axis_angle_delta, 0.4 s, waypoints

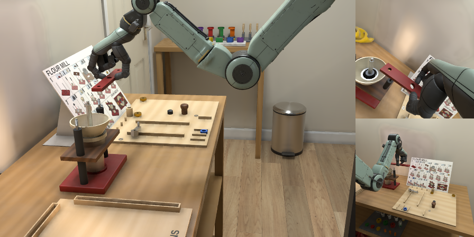R 560 443 244, -1 -1 -100, 77 64 -1, 14, tips 23 33 129, 23 78 131, 8 54 75, -14 52 67. Base. Camera -524 1048 582, 73 -58 -36, -63 -77 -3

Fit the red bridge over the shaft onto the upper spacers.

position: -5.4 7.7 2.8; rotation: 0.64 0.60 0.49 0.2; gripper: 0.0; thumb: 0.0 1.9 -0.8; index: 0.4 -2.0 -1.1; middle: 0.0 0.0 0.0; ring: 0.0 -0.1 0.0
base: 0.0 0.0 0.0
